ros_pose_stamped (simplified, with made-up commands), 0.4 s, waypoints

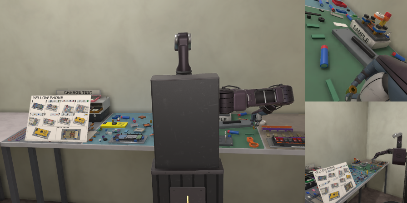R 509 -397 47, -11 21 -97, 89 46 0, 4, tips 13 27 104, 13 50 105, 6 37 55, -9 35 49, -18 34 44. Base. Camera -1185 11 669, 96 9 -26, 8 -100 -5
pose: {position: {x: 0.5086, y: -0.3971, z: 0.0474}, orientation: {x: -0.515, y: -0.849, z: -0.063, w: 0.103}}
gripper: {position: 0.0040}
thumb: {thumb_x: 0.0125, thumb_y: 0.0271, thumb_z: 0.1042}
index: {index_x: 0.0133, index_y: 0.0504, index_z: 0.1053}
middle: {middle_x: 0.0057, middle_y: 0.0369, middle_z: 0.0547}
ring: {ring_x: -0.0088, ring_y: 0.0350, ring_z: 0.0487}
little: {little_x: -0.0182, little_y: 0.0343, little_z: 0.0442}
base: {forward: 0.0000, left: 0.0000, turn_left: 0.000}

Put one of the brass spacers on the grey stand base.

pose: {position: {x: 0.4579, y: -0.2991, z: 0.0807}, orientation: {x: -0.317, y: -0.940, z: -0.045, w: 0.116}}
gripper: {position: 0.0000}
thumb: {thumb_x: 0.0134, thumb_y: 0.0330, thumb_z: 0.1027}
index: {index_x: 0.0141, index_y: 0.0438, index_z: 0.1033}
middle: {middle_x: 0.0057, middle_y: 0.0373, middle_z: 0.0545}
ring: {ring_x: -0.0089, ring_y: 0.0353, ring_z: 0.0487}
little: {little_x: -0.0177, little_y: 0.0343, little_z: 0.0434}
